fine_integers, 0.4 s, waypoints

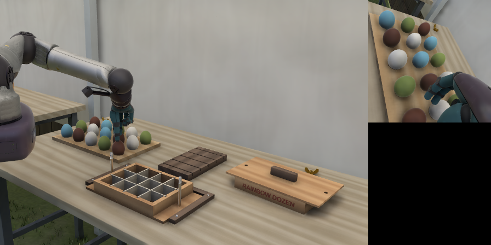R 419 227 84, 0 0 -100, 24 97 0, 51, tips 15 14 124, 23 79 125, 6 80 125, -10 40 66, -21 39 59. Base. Camera 153 -1003 515, 37 88 -29, 93 -37 3
41943,22743,8435,-3806,-31164,25,5054,1538,1402,12430,2343,7945,12544,640,7968,12519,-980,3996,6624,-2110,3867,5936,0,0,0

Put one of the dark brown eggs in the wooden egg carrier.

41989,22723,5848,-3827,-31143,58,5045,1542,1503,12430,2340,7951,12541,636,7959,12515,-985,4002,6599,-2085,3857,5929,-4,0,0
